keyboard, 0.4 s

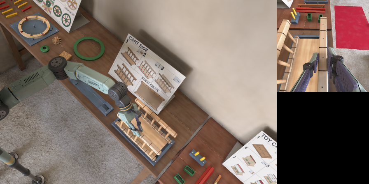R 181 1056 408, 51 73 -46, -68 0 -74, 20. Base. Camera 1213, 15 85 51, 99 -17 0

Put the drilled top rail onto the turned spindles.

> f12 s1 x19
